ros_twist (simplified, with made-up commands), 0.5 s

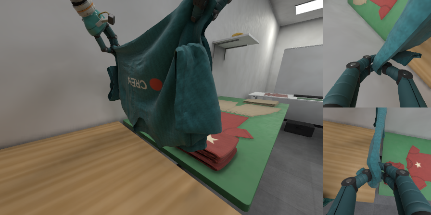R 451 -42 407, 46 46 -76, 81 -57 14, 0, tips 0 -9 146, 12 5 147, -12 4 148. L 737 267 407, 75 -16 -64, -62 18 -77, 0, tips 0 8 145, 12 -5 148, -12 -5 147. Base. Head 5 15. Camera 201 8 294, 96 8 -26, 9 -100 0

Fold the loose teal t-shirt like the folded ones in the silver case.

right_twist: {linear: {x: 0.000, y: 0.002, z: -0.001}, angular: {x: 0.00, y: 0.00, z: 0.00}}
right_gripper: {position: 0.000}
right_thumb: {thumb_x: 0.000, thumb_y: 0.000, thumb_z: 0.000}
right_index: {index_x: 0.000, index_y: 0.000, index_z: 0.000}
right_middle: {middle_x: 0.000, middle_y: 0.000, middle_z: 0.000}
left_twist: {linear: {x: 0.001, y: 0.000, z: -0.001}, angular: {x: 0.01, y: 0.00, z: 0.01}}
left_gripper: {position: 0.000}
left_thumb: {thumb_x: 0.000, thumb_y: 0.000, thumb_z: 0.000}
left_index: {index_x: 0.000, index_y: 0.000, index_z: 0.000}
left_middle: {middle_x: 0.000, middle_y: 0.000, middle_z: 0.000}
cmd_vel: {linear: {x: 0.000, y: 0.000}, angular: {z: 0.000}}
head: {pan: 0.00, tilt: 0.00}
